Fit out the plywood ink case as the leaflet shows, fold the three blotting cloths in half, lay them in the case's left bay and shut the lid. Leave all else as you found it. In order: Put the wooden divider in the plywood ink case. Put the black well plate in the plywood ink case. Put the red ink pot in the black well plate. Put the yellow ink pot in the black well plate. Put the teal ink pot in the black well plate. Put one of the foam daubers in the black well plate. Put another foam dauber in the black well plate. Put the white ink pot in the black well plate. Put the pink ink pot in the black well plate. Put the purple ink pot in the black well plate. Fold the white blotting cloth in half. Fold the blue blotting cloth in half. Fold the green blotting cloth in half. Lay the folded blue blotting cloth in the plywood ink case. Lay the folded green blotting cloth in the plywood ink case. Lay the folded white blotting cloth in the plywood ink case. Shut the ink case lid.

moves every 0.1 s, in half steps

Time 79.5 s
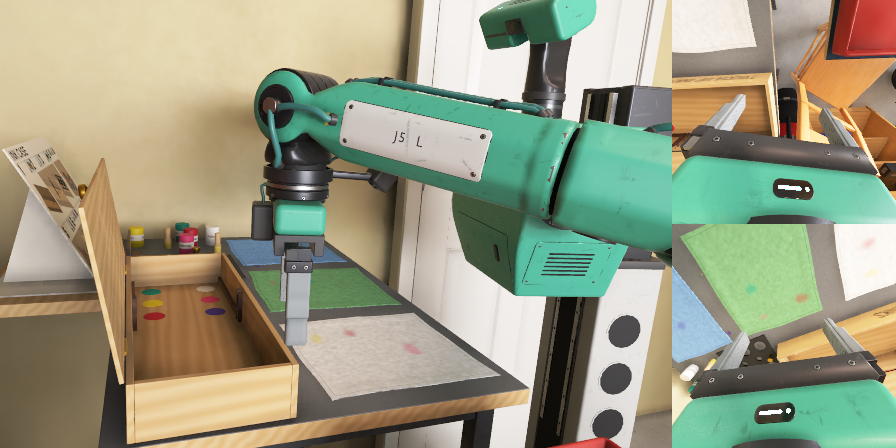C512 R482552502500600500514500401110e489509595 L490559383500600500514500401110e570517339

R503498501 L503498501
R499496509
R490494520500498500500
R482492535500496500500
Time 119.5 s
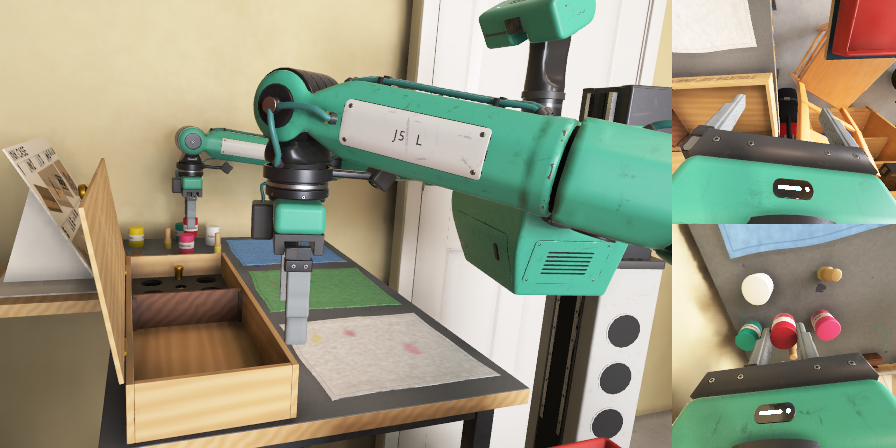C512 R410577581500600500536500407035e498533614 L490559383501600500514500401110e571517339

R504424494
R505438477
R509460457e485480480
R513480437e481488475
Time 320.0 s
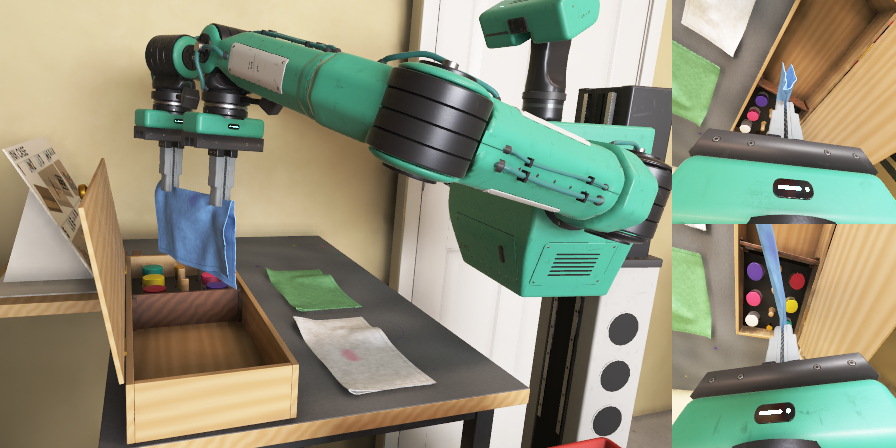C512 R431540472497600497426495433002e487483551 L457540442496600497426495433002e522505379

R521498453497516505500 L504498442497516503500
R519498454497516505500 L502498442497516503500
R519498456497516503500 L502498442496516506500
R519498456497516503500e507498462 L502498442496514506500
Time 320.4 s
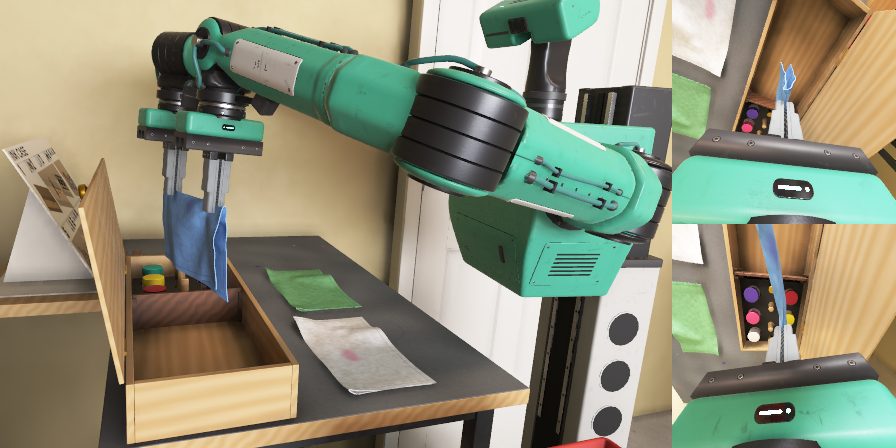C512 R435540462493600496419492442002e488483544 L457541430493600495419492442002e528507371

R517498455497514505500e508498460 L501498443497514503500
R514498451497514505500e509502455 L496498442497514503500
R508500453497514503500 L492498444497514503500
R506500454497512503500 L490498444499512503500
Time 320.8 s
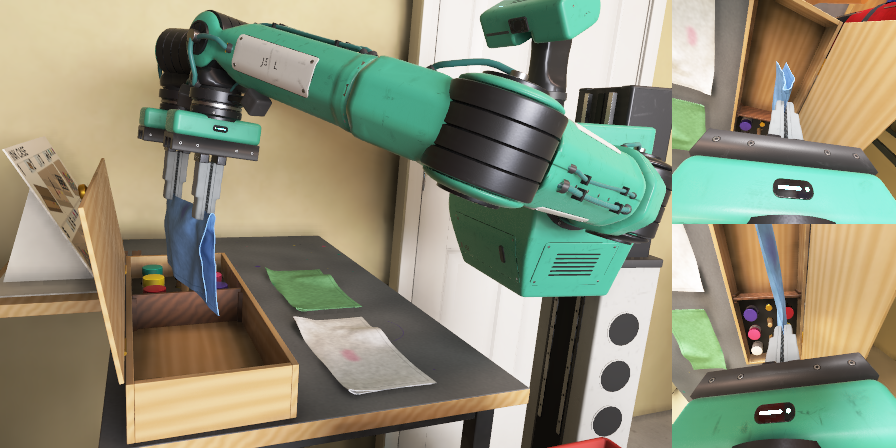C512 R437540451490599495414489451002e489482536 L457541417490599494414488451002e533508365

R504500453497512505500 L488498445499512504500
R503500451497512505500 L488498443497512505500e521502481
R504498448497512505500 L489500440497512505500
R504500448497512505500 L489500440497512503500
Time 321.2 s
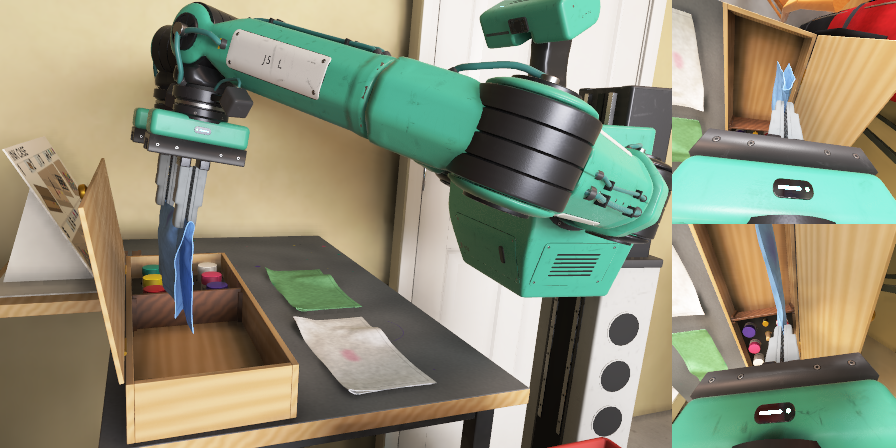C512 R438541440487599494410486459002e491484525 L454541404487599494410486458002e538509360

R501500451499510503500 L488500445497510503500
R500504460499508503500e515522443 L490502457499508503500
R499504471 L494502468499504503500
R500500481497502505500 L497502478499502503500
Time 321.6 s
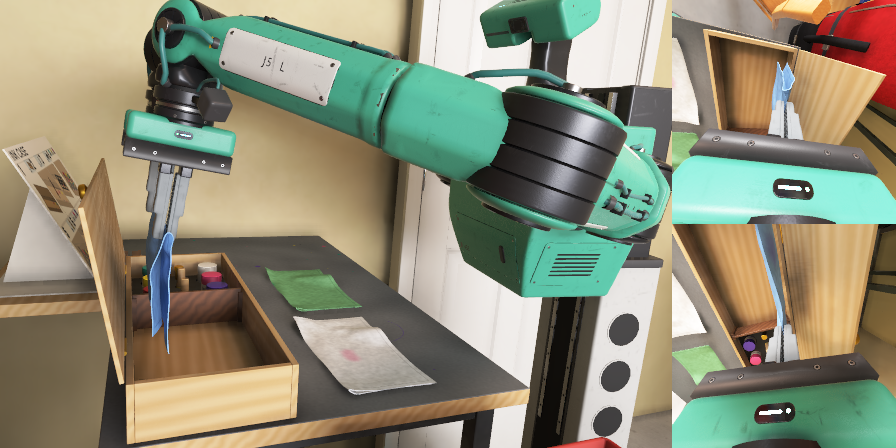C512 R438542431485599495408484464002e495488515 L452542394485599494408484464002e541510357

R500500487 L499500485
R500500494 L500498494
hold
L501498502
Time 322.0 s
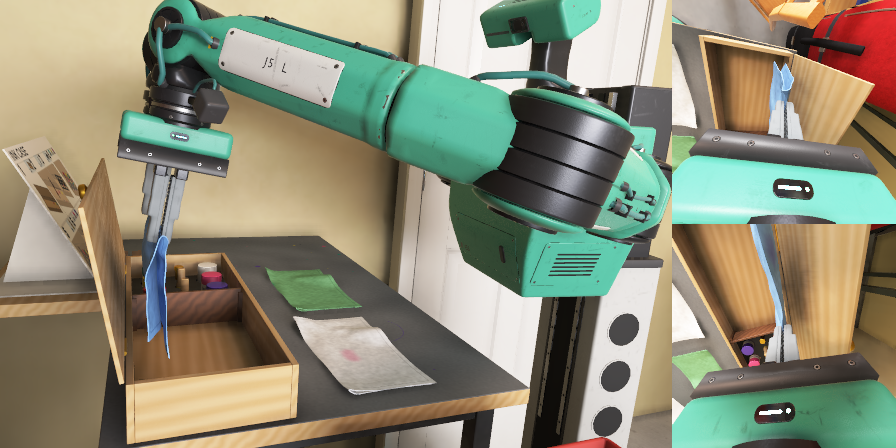C512 R437542428484598494408483464002e495489512 L451542392484599494408483464002e541510357

hold
hold
hold
hold
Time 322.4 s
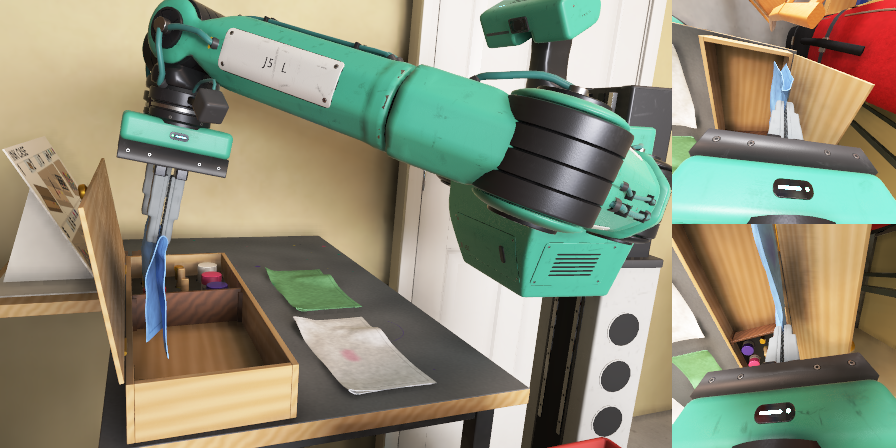C512 R437542429484598494408482464002e495489513 L451542392484599494408483464002e541510357

hold
hold
hold
hold
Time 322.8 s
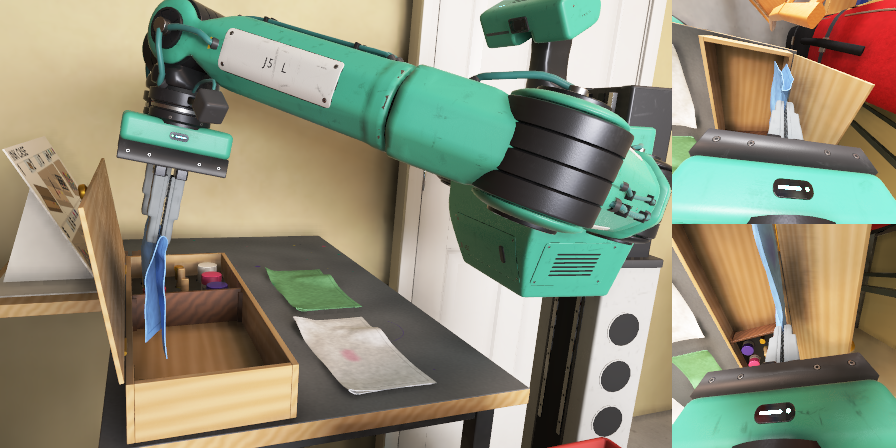C512 R437542429484598494408483464002e495489513 L451542392484599494408483464002e541510357

R501502504 L503502503
R501508504 L501508504
R499514504 L499514503
R499518504 L499520503
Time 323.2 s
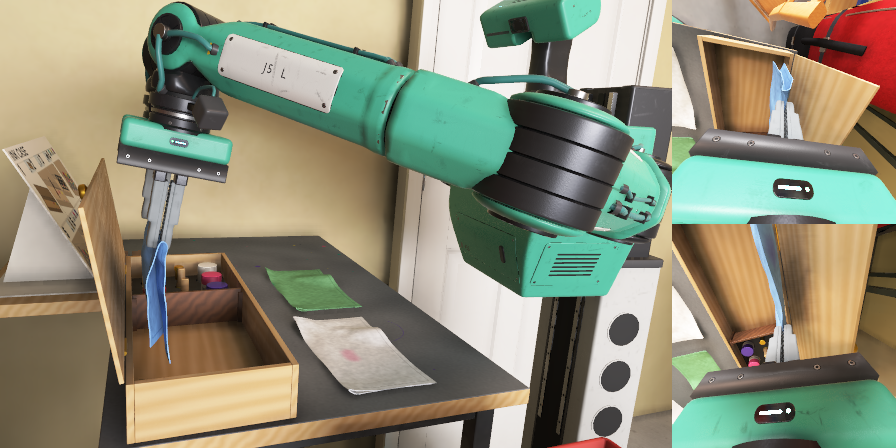C512 R437544429484598494408483464002e495490513 L451544392484599494408483464002e541511356

R497522505 L499524504
R497524505 L499524503499502503500
R495526504 L496524501
R494526502 L494526500
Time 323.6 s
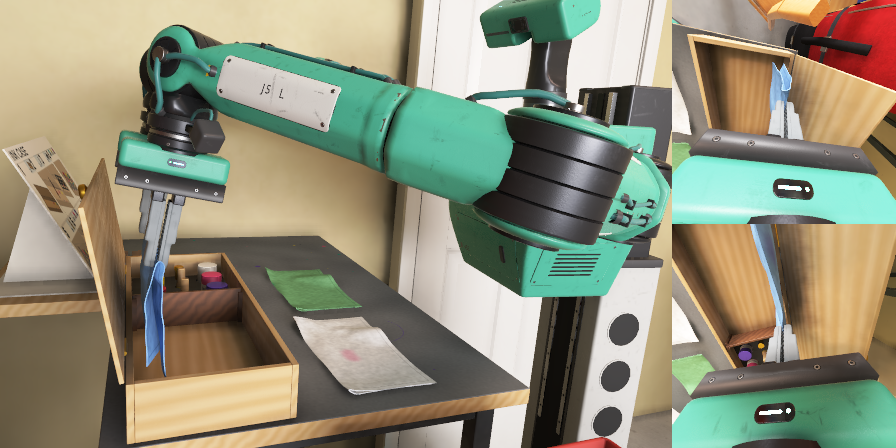C512 R436549429484598494408483464002e493492513 L450550392483598494408482465002e542514356

R492526501 L490524501e490504507
R489524499 L489524499
R491526499e501526477 L489524499
R491526499 L491526499
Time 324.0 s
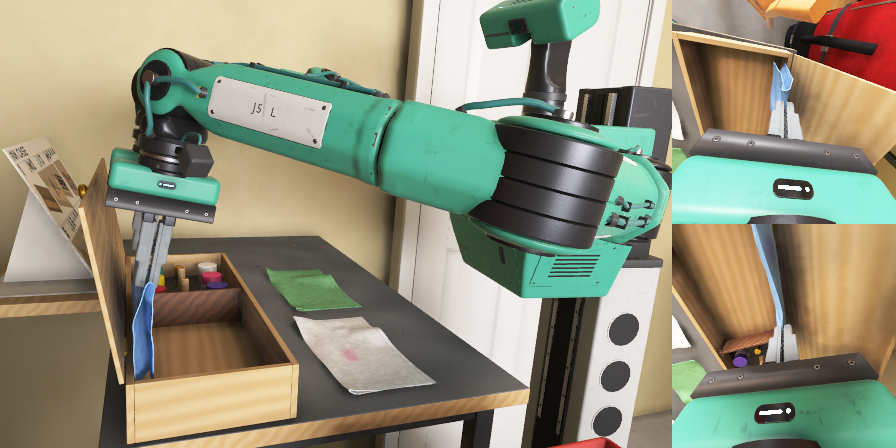C512 R433555428484599494408483464002e493497511 L448556391483598494408482465002e541515357

R496522501501500497500 L496524499501500497500
R504518505 L503520503
R515516508 L513514506
R523514512 L522512510
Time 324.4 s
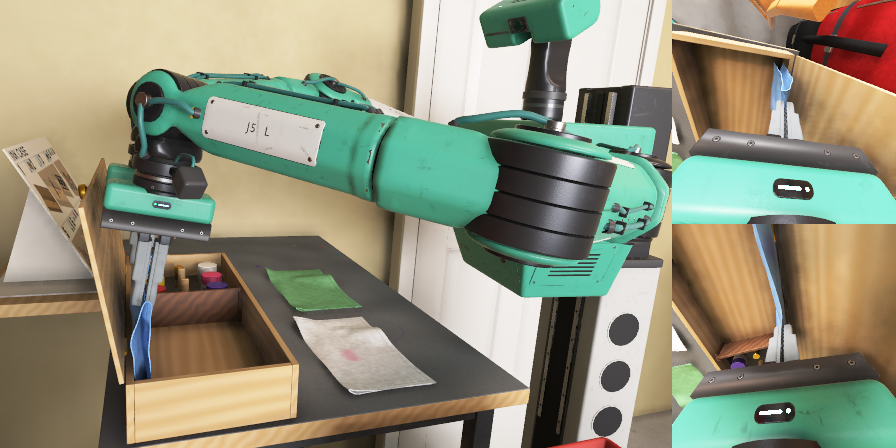C512 R433560428485599495408484464002e492499511 L448561391484599494408483465002e540518356

R527512512 L526512510
R527514512 L527514512499500498500
R527514512 L527514512
R525514513 L526514510
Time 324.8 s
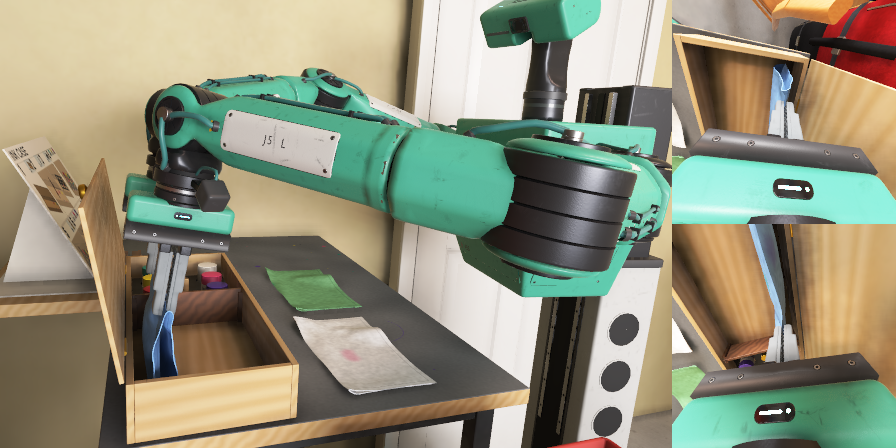C512 R439563430485599495408484464002e490496516 L453564393485599494408484465002e543519354

R525512511e498494507 L525514511
R525514511 L525514511
R525516511 L524514509
R525516511 L522516510
